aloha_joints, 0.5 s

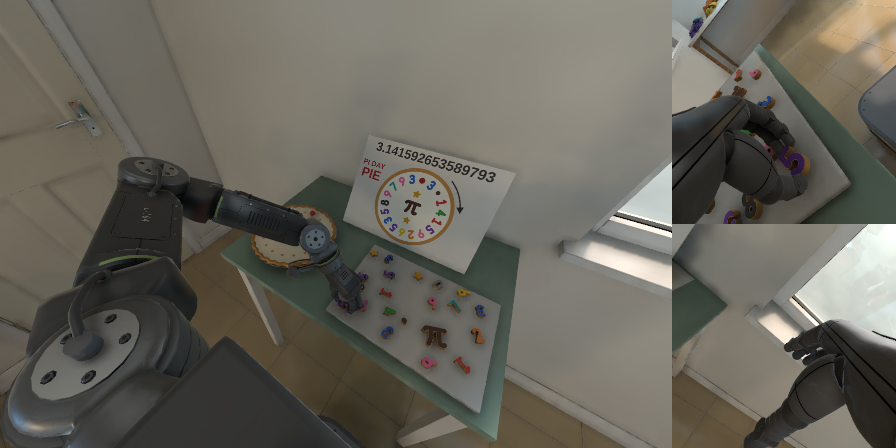R joints 140 67 -126 109 87 -66 41, 521 -318 328, 0 0 -100, 100 0 0, 81, tips 13 -10 103, 18 89 104, 3 90 105, -11 90 102, -24 88 86. L joints 88 67 -119 119 109 -38 -61, 367 192 36, 1 0 -100, 4 100 0, 28, tips 13 -18 104, 20 -59 105, 5 -59 104, -8 -34 53, -18 -33 48. Torso joints 709. Base. Camera 121 47 584, 59 41 -69, 57 -82 0
[1.541, 1.177, -2.083, 2.069, 1.904, -0.660, -1.063, 0.35, 0.013, -0.018, 0.104, 0.020, -0.059, 0.105, 0.005, -0.059, 0.104, -0.008, -0.034, 0.053, -0.018, -0.033, 0.048, 2.446, 1.163, -2.191, 1.896, 1.525, -1.155, 0.715, 1.00, 0.013, -0.010, 0.103, 0.018, 0.089, 0.104, 0.003, 0.090, 0.105, -0.011, 0.090, 0.102, -0.024, 0.088, 0.086, 0.709, 0.000, 0.000, 0.000]

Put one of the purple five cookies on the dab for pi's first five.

[1.535, 0.946, -1.981, 1.830, 2.144, -1.106, -1.671, 0.16, 0.013, -0.023, 0.103, 0.020, -0.056, 0.105, 0.005, -0.055, 0.104, -0.008, -0.035, 0.051, -0.018, -0.034, 0.047, 2.449, 1.162, -2.190, 1.894, 1.528, -1.158, 0.712, 1.00, 0.013, -0.010, 0.103, 0.018, 0.089, 0.104, 0.003, 0.090, 0.105, -0.011, 0.090, 0.102, -0.024, 0.088, 0.086, 0.707, 0.000, 0.000, 0.000]
